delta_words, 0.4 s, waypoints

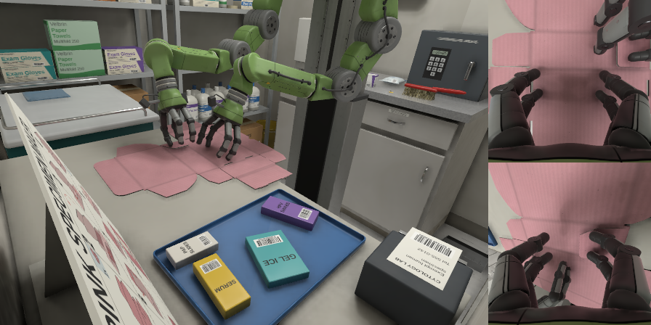R -172 358 821, 27 91 -32, -57 42 70, 60, tips 18 -38 146, 18 38 147, -18 37 147, -18 -38 147. L -71 373 807, -38 88 -30, -63 0 78, 90, tips 18 53 147, 18 -53 146, -18 -54 146, -18 53 146. Base. Camera 1279, 2 46 89, 100 -5 0

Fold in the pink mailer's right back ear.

R down 1 near 1 tipaway 0 close 1t500501500i500500500m500501499r500500500 L right 3 down 11 away 2 tipright 1 open 1t500500500i500500500m500504502r500501501 B500500500
